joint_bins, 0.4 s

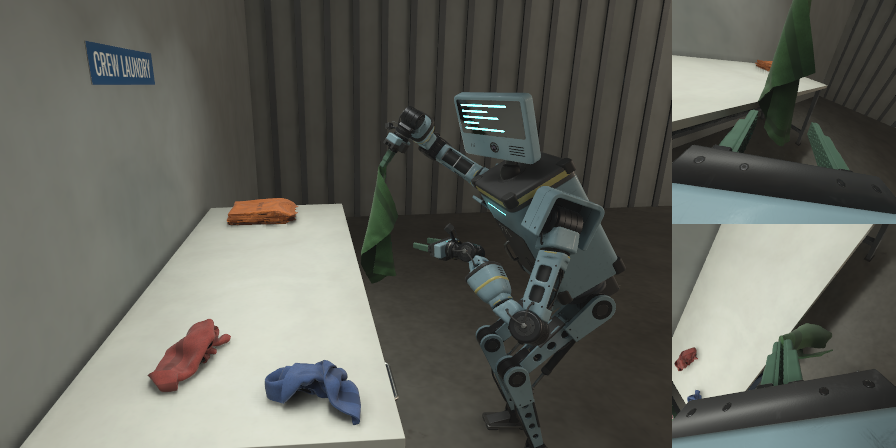R joints 155 38 -82 94 90 -103 96, 557 -214 1182, 51 -7 -86, -59 -76 -29, 3. L joints 52 25 -50 137 9 -43 23, 430 -41 908, 61 -79 -8, -79 -61 0, 70. Torso joints 329. Base. Camera 823 1559 1489, -4 -95 -29, -100 5 -2

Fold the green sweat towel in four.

124 122 127 124 127 127 171 0 119 119 128 127 109 122 130 163 128 128 128 128
